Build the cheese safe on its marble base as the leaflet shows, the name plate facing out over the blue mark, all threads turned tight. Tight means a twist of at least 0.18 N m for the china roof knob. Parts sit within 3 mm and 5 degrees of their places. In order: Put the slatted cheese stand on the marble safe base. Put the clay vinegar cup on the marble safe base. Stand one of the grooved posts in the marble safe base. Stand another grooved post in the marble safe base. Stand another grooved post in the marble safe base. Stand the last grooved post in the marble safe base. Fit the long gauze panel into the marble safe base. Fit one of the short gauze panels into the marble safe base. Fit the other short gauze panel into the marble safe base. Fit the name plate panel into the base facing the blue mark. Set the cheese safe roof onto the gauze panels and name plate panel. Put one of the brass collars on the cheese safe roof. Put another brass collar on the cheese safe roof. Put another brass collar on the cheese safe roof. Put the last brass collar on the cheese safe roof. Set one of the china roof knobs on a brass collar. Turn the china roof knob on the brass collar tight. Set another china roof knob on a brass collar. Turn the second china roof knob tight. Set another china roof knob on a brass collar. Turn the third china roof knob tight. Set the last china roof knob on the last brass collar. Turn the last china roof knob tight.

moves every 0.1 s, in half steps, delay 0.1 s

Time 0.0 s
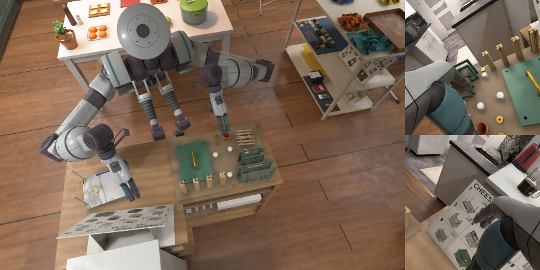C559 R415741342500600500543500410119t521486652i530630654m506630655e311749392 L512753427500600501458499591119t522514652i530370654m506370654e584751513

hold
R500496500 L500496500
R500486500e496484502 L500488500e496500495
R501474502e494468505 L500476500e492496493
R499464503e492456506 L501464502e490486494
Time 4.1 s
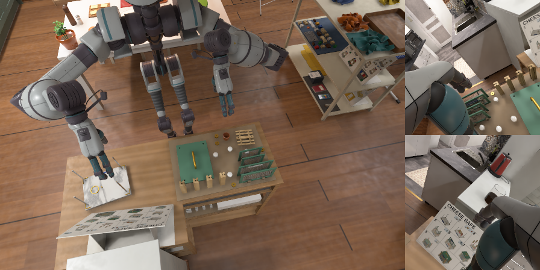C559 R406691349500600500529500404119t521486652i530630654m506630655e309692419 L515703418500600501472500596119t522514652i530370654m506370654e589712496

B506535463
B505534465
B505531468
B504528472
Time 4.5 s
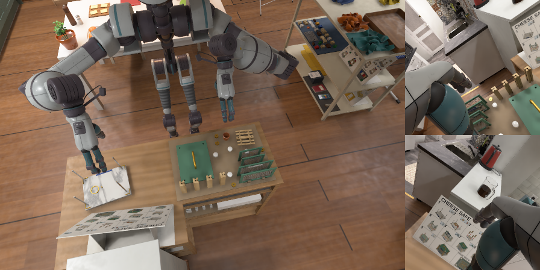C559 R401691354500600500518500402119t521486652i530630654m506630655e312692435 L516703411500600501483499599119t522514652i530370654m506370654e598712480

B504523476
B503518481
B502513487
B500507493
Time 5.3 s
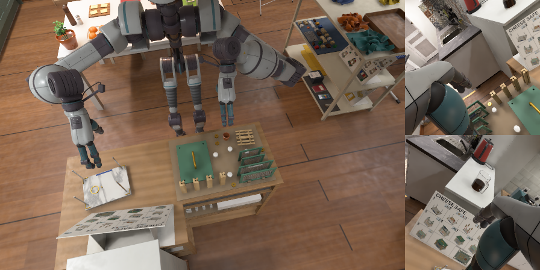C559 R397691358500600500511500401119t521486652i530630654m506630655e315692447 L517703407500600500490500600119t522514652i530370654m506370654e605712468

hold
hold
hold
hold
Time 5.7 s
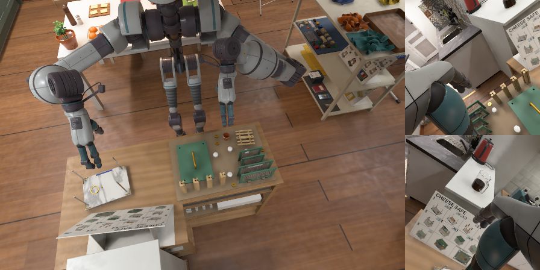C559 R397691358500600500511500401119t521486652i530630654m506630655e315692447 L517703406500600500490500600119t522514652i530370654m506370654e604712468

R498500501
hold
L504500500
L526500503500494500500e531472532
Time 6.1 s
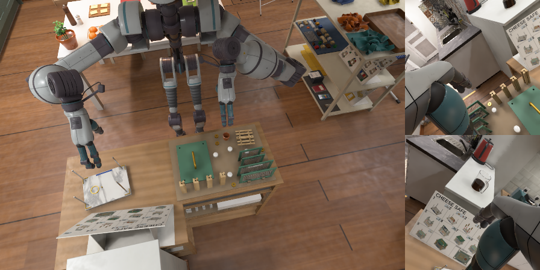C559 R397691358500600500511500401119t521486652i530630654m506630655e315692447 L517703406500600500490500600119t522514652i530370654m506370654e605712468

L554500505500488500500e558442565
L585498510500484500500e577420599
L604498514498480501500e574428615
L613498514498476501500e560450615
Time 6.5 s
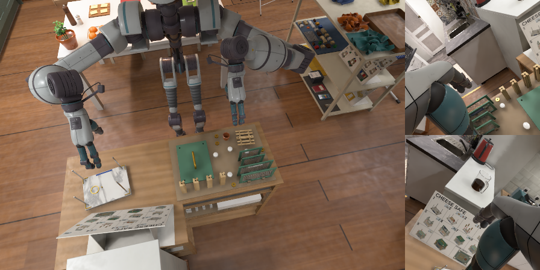C559 R397691358500600500511500401119t521486652i530630654m506630655e315692447 L530703407501600501481499598119t522514652i530370654m506370654e615702479

L613498514498476501500
L612500517500476500500
L612500524500476500500
L610498529500476500500
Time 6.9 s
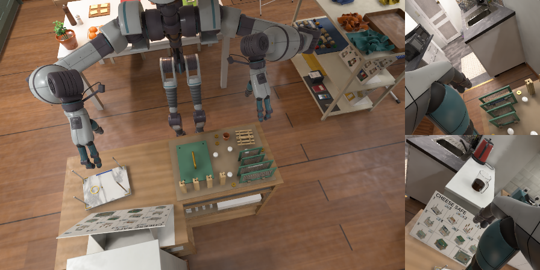C559 R397691358500600500511500401119t521486652i530630654m506630655e315692447 L554703411500600500464500593119t522514652i530370654m506370654e626694503

L609498536500476500500
L606498540499476498500
L603498543499478498500
L601498549500478500500
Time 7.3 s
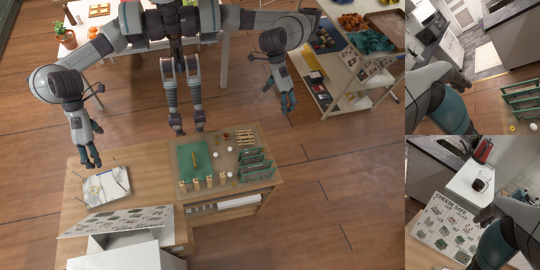C559 R397691358500600500511500401119t521486652i530630654m506630655e315692447 L577703418500600500448500585119t522514652i530370654m506370654e630684527

L599498554500476500500
L597498558499476498500e484436610
L593498564499478498500e477442609
L589498570500478500500e470442608
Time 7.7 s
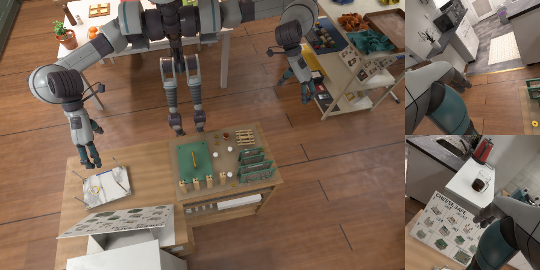C559 R397691358500600500511500401119t521486652i530630654m506630655e315692447 L599703430500600500434500575119t522514652i530370654m506370654e629670552

L587500574500478500500
L583498575500478500500
L579498580500476500500
L575500586500476500500
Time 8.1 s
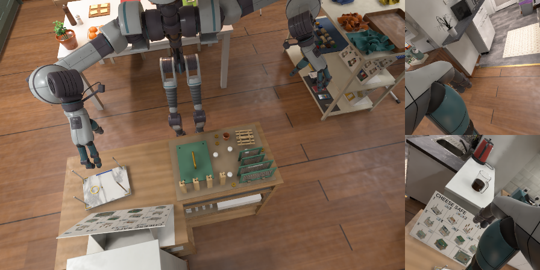C559 R397691358500600500511500401119t521486652i530630654m506630655e315692447 L617703445499600500423499564119t522514652i530370654m506370654e622658575

L570500590501478497500e451468586
L565498593501478497500e449474583
L560498596500478500500e447476579
L554498598500478500500e443478579
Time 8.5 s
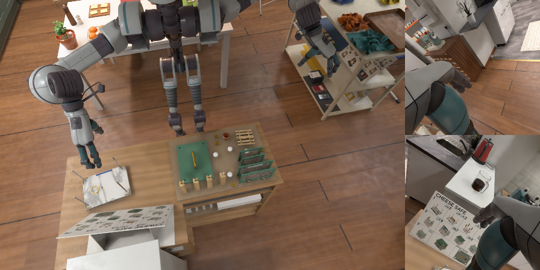C559 R397691358500600500511500401119t521486652i530630654m506630655e315692447 L632703465500600500413500550119t522514652i530370654m506370654e611650593

L550500603500478500500e440482573
L546500600502478499500e442486568
L543496594502478499500e445488560
L534500575502484499500
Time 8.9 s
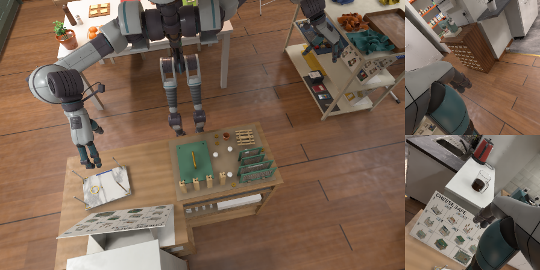C559 R397690358500600500511500401119t521486652i530630654m506630655e315692447 L643703486500600500406500535119t522514652i530370654m506370654e599647610

L523500553500488500500
L512500525
L505500506502498499500
hold
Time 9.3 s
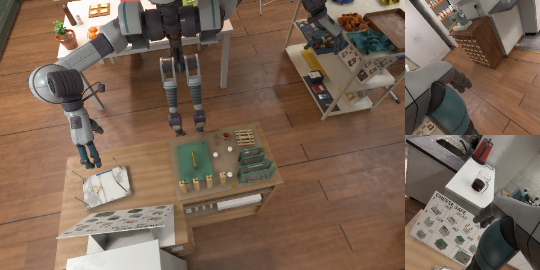C559 R397690358500600500511500401119t521486652i530630654m506630655e315692447 L647703496499600499404500528119t522514652i530370654m506370654e591646617

hold
hold
R504500500
R512500501501498497500
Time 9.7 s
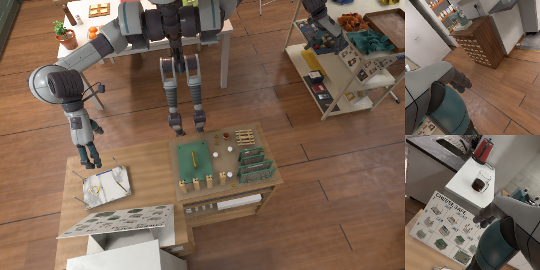C559 R397691358500600500511500401119t521486652i530630654m506630655e315692447 L648703496500600500404500528119t522514652i530370654m506370654e592645616

R524504499501498493500
R537506498502498490500e505500493
R551508500503496488500e508496489
R563506503503494483500e512500488
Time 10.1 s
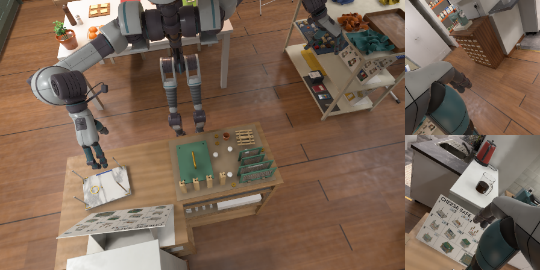C559 R403692358505600502513501401119t521486652i530630654m506630655e316692445 L648703496500600500404500528119t522514652i530370654m506370654e592645616

R576506505503494479500e516504483
R586506507506492475500e518502482
R599506512508492471500e523502478
R608504517511492468500e524502477 L500500500
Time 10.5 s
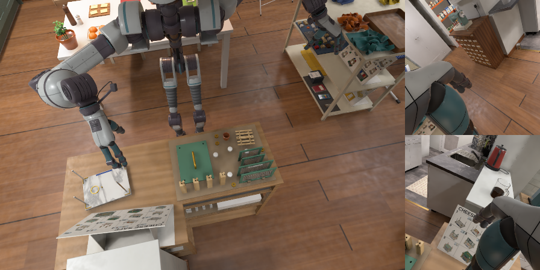C559 R421693360520598506518502402119t521486652i530630654m506630655e320693442 L648703496500600500404500528119t522514652i530370654m506370654e592645616

R620504524514492464500e527504474
R628500529517494463500e531504472
R635496539520494459500e534504470
R638490547526492457500e537502471
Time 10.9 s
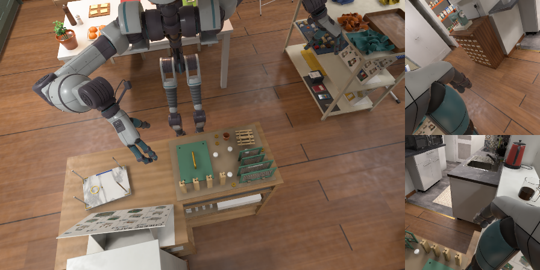C559 R448693366543588518524508403119t521486652i530630654m506630655e326693435 L647703496500600500404500528119t522514652i530370654m506370654e592645616

R642486556532492456500e542504467
R645478561537494453500e546502467
R643476566544496454500e548504466
R640466570549498454500e551500467
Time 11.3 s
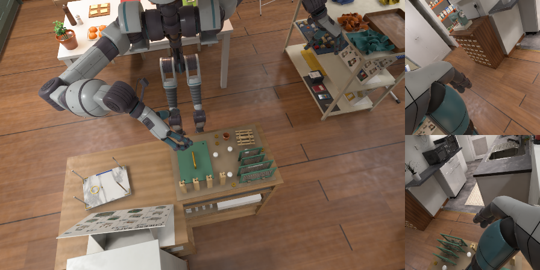C559 R479688379566564539534522408119t521486652i530630654m506630655e336693428 L647703496500600500404500528119t522514652i530370654m506370654e592645616

R636466574554498456500e554502465
R632460576560500458500e557498466
R626458572568500461500e561498466
R620456569573502462500e565496469
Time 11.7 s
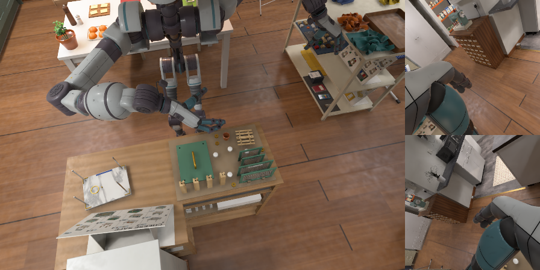C559 R509678395579521558545545423119t521486652i530630654m506630655e348692420 L647703496500600500404500528119t522514652i530370654m506370654e592645616

R615460562577504467500e567496470
R611466555582504472500e572494470
R607474546588504475500e575492471
R602484535591508481500e576488474
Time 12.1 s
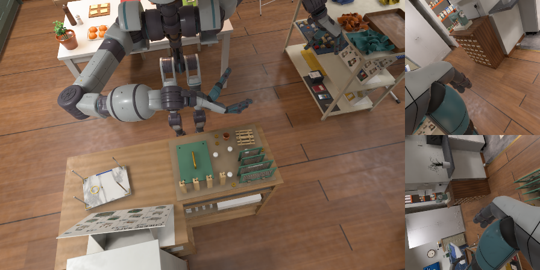C559 R533668408579470554557569456119t521486652i530630654m506630655e362691413 L647703496500600500404500528119t522514652i530370654m506370654e592645616

R597498526593510486500e577486476
R594512519595510490500e579484480
R583526506597514493500
R564526489598518491500e564500489
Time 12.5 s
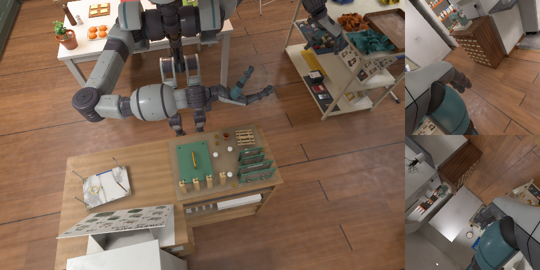C559 R553666411576437515563577504119t521486652i530630654m506630654e379689408 L648703496500600500404500528119t522514652i530370654m506370654e592645616

R541530474602522486500
R525530464604522481500e545530496
R517538461604522481500e541532498
R516542464600522483500e541522498
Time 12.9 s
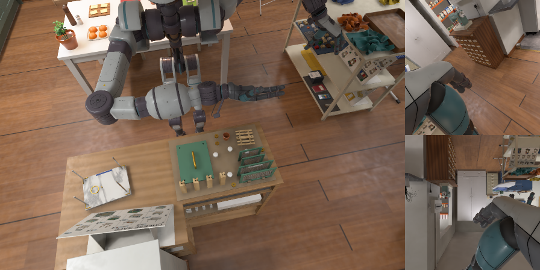C559 R561673402567440456574550544119t521486652i530630654m506630654e391693406 L648703496500600500404500528119t522514652i530370654m506370654e592645616

R517536467597520484500e543498497
R521528470595518485500e544474494
R522524476592518484500e546460493
R521526483589518486500e545456496
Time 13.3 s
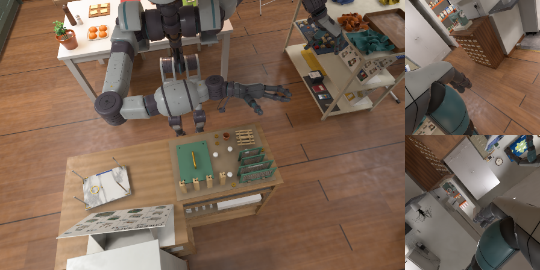C559 R565682394553479417585504553119t521486652i530630654m506630654e400694406 L648703496500600500404500528119t522514652i530370654m506370654e592645616

R518528491586520485500e544456499
R515532499584524486500e544456499
R511536508580526486500e545458501
R509534514575528486500e543458501
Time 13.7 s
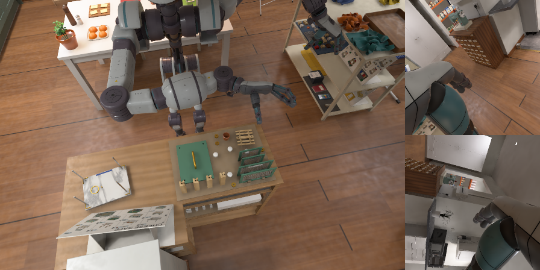C559 R568691392539530413590467529119t521486652i530630654m506630654e410685405 L647703496500600500404500528119t522514652i530370654m506370654e592645616

R507532519572532488500e544456503
R502532523568534489500e540458505
R501530529562534490500e538460506
R497528530557536490500e537462507
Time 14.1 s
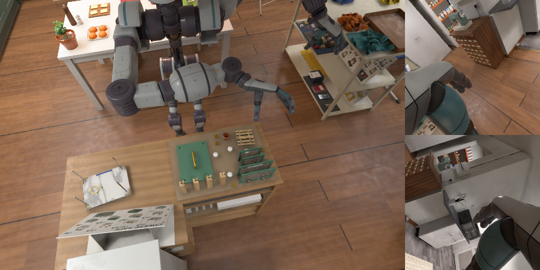C559 R568699397525568431587454487119t521486652i530630654m506630654e419677406 L648703496500600500404500528119t522514652i530370654m506370654e592645616

R494528534554538492500e539466508
R492522533549540492500e536462509
R491524536544540494500e536466509
R490518534539538497500e534466510
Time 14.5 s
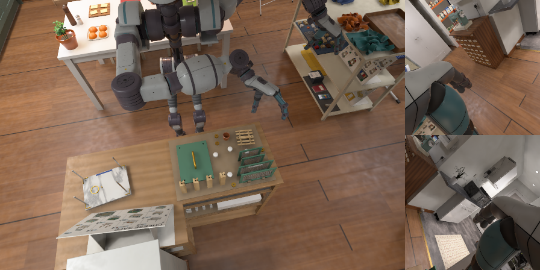C559 R566707405515589457575461446119t521486652i530630654m506630654e426670407 L648703496500600500404500528119t522514652i530370654m506370654e592645616

R488518535537538498500e532468511
R485512534532538498500e530468512
R483514535526536499500e530472512
R484512530522536500500e528474511
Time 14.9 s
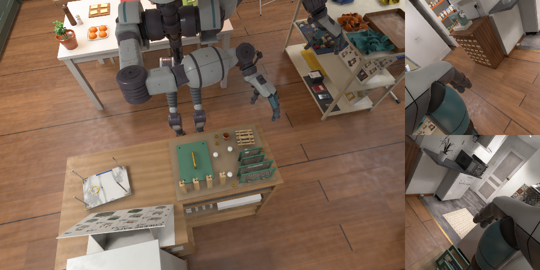C559 R563711413508597478555477420119t521486652i530630654m506630654e433663409 L648703496500600500404500528119t522514652i530370654m506370654e592645617

R484508530521534501500e528476511
R484506528519530502500e525482510
R484506523515528504500e523480511
R484504523511526504500e523482511
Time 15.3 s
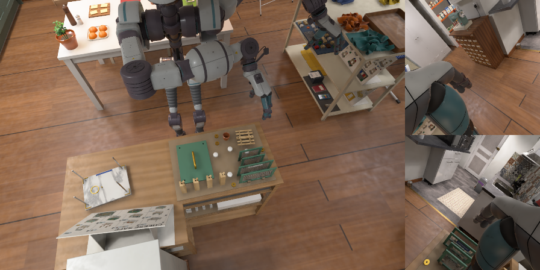C559 R559713420505599491533490406119t521486652i530630654m506630654e437659411 L648703496500600500404500528119t522514652i530370654m506370654e592645616

R485504520510524502500e518482509
R486502518508522503500e515484508
R487500515506518504500e515486508
R490500516506514504500e515488508
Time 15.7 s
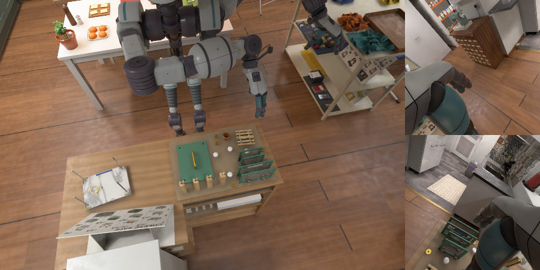C559 R556713425502600497516497401119t521486652i530630654m506630654e441656413 L648703496500600500404500528119t522514652i530370654m506370654e592645616

R493502512504512503500
R495498507503510501500
R495502504503506501500
R496500502501504502500
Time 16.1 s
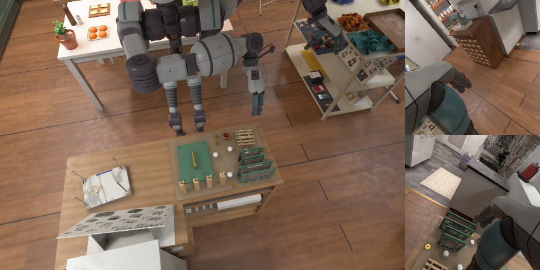C559 R554713427501600500508500400119t521486652i530630654m506630654e443654414 L648703496500600500404500528119t522514652i530370654m506370654e592645617

hold
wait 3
Ri501500500
Ri502500500m502500500
Ri503500500m503500500
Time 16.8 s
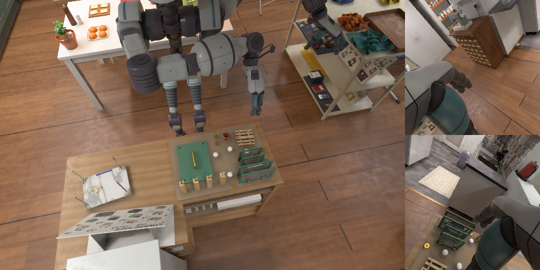C559 R554713427500600500507500400119t521486652i530630654m506630654e444654414 L648703496500600500404500528119t522514652i530370654m506370654e592645617

hold
Ri502500500
hold
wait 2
R500526500i500498501e502488504
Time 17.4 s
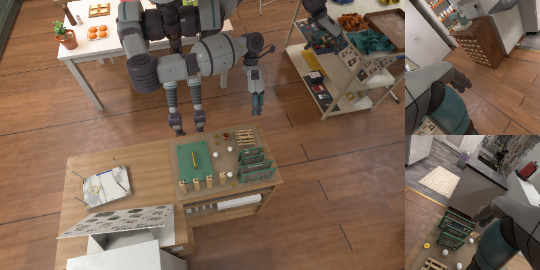C559 R554713427500600500507500400119t521486652i534629654m509630654e444654414 L648703496500600500404500528119t522514652i530370654m506370654e592645617

R500554500t500504501i500496501m500498500e503500501
R500584500t500501500i500498501e506530495
R500606500t500504501i500498500m500496500e512556492
R500622500t499500500i500501500m500498500e512564492
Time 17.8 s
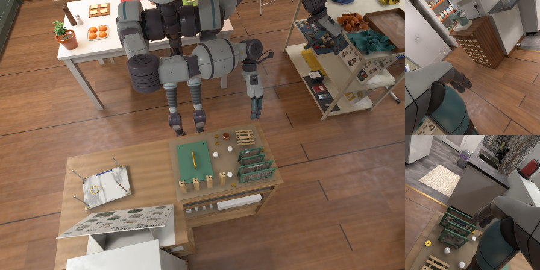C559 R554723427500600500507500400118t522489653i534626655m509629654e444656414 L647703496500600500404500528119t522514652i530370654m506370654e592645616

R500624500t500500501e513562496
R499622503500500500500e514564498
R499616503e510576497
R501612502500498500500e500620496
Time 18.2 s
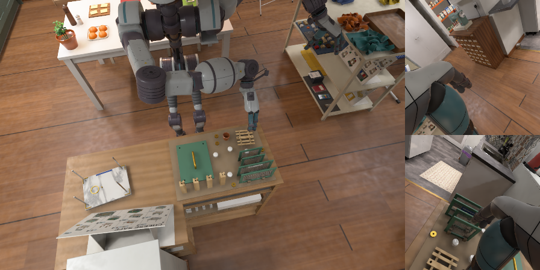C559 R554750428500600500507500400117t521489653i534627655m509627654e447670413 L648703496500600500404500528119t522514652i530370654m506370654e592645616

R500612500e488662499
R498614501e480676510
R498610501e478668524
R498598501e479646530
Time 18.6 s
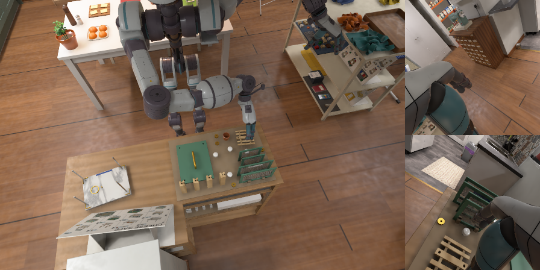C559 R554774428499600501508501400117t522489652i534627655m509627654e446700414 L648703496500600500404500528119t522514652i530370654m506370654e592645617

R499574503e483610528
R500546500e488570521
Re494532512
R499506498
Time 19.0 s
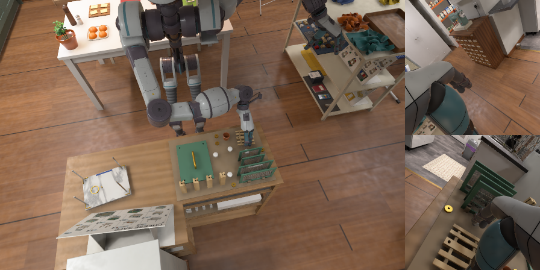C559 R554790428499600500508500400117t522489652i534627655m509627654e443724419 L648703496500600500404500528119t522514652i530370654m506370654e592645617

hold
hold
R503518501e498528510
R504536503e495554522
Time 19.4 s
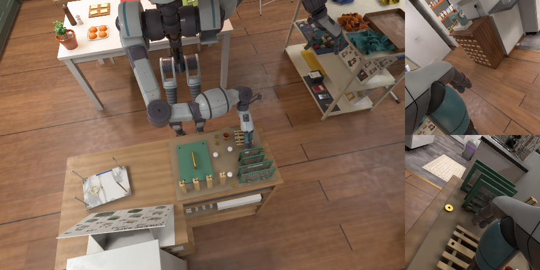C559 R554790428500600500508500400117t522489652i534627655m509627654e442725420 L648703496500600500404500528119t522514652i530370654m506370654e592645617

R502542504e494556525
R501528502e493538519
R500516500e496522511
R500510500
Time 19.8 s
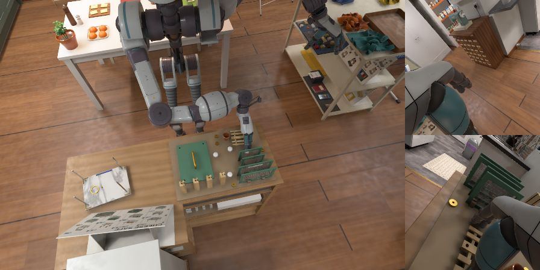C559 R555797428500600500508500400117t522489652i534627655m509627654e442734424 L648703496500600500404500528119t522514652i530370654m506370654e592645617

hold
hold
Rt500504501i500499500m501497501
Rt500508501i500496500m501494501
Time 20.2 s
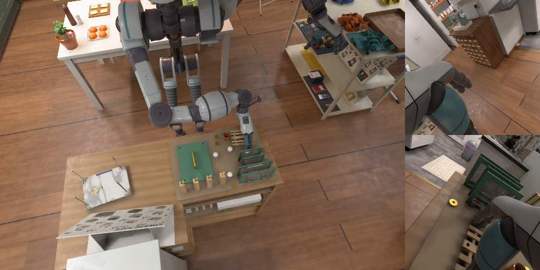C559 R555797429500600498507498400118t522489652i534627655m508628654e442735425 L647703496500600500404500528119t522514652i530370654m506370654e592645616

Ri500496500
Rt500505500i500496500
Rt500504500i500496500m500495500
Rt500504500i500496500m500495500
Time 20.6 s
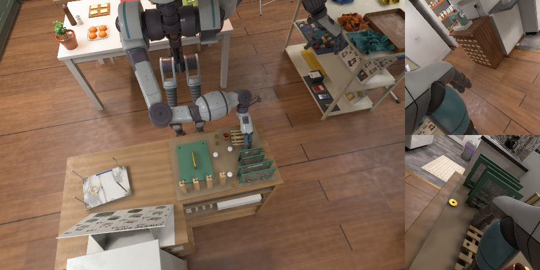C559 R555797429500600498507498400105t522497653i534622655m509623655e442735425 L647703496500600500404500528119t522514652i530370654m506370654e592645616

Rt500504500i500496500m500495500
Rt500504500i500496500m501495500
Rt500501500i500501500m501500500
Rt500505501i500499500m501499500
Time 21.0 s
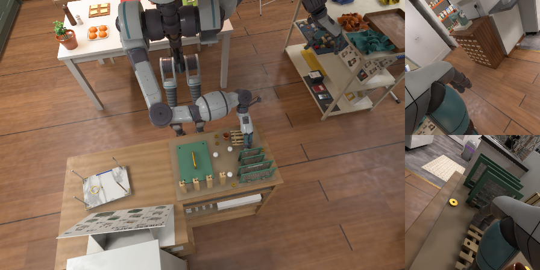C559 R555797429500600498507498400097t522500653i533617655m508617654e442736425 L647703496500600500404500528119t522514652i530370654m506370654e592645616

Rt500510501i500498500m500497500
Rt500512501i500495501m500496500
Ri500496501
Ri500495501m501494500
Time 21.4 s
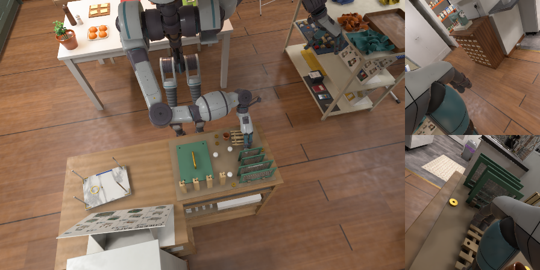C559 R555797429500600498507498400096t522501654i534618655m508617654e442736425 L647703496500600500404500528119t522514652i530370654m506370654e592645617

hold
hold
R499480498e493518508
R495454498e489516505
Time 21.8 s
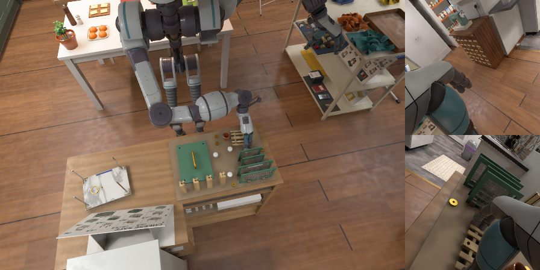C559 R555797429500600498507498400095t522501654i534617655m509617654e442736425 L647703496500600500404500528119t522514652i530370654m506370654e592645617

R471434490500498500500
R442430481
R412444469500496500500e416464459
R390464460501496502500e391458455
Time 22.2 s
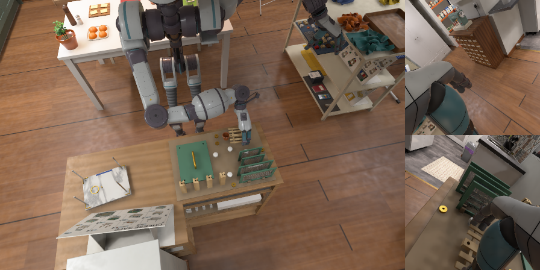C559 R549785427500600498508498400095t522501654i534617655m509617654e435736422 L648703496500600500404500528119t522514652i530370654m506370654e592645617

R379474456501496502500e375462463
R379476456501496502500e370472474
R379474456501496502500e365472483
R379476456503494501500e364470490
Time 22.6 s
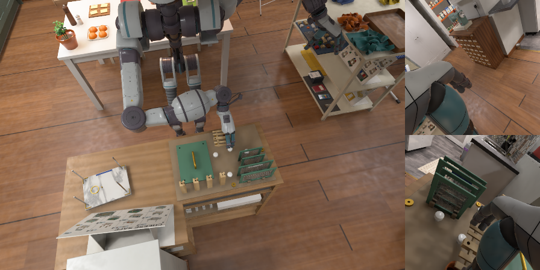C559 R525779418500600498511498401095t522501654i534617655m509617654e410728415 L647703495500600500404500528119t522514652i530370654m506370654e592645617

R379476456e362466500
R379476456501496502500e362464509
R379474456501494502500e365460519
R379476456e365462528
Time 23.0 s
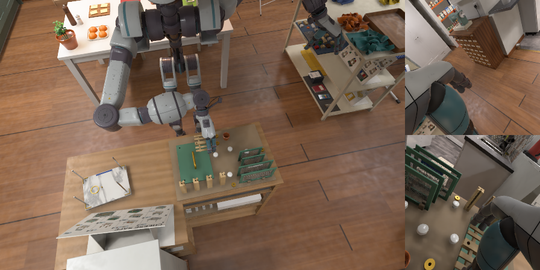C559 R499773409500600498515498401095t522501654i534617655m509617654e380721415 L648703496500600500404500528119t522514652i530370654m506370654e592645617

R381476455500496500500e365476543
R382476457500496500500
R380476458503496501500
R379474456501496502500e378456561
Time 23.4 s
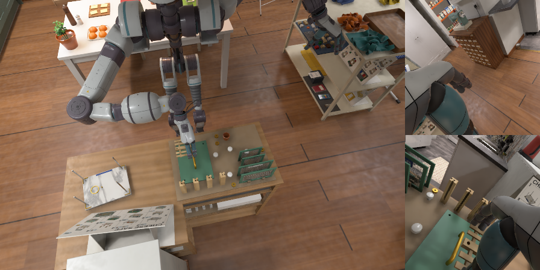C559 R473769400500600498519498402095t522501654i534617655m509617654e352715423 L648703496500600500404500528119t522514652i530370654m506370654e592645617

R379476456500494500500e384452567
R381476455e389452574
R381476455502496499500
R381474455500496500500
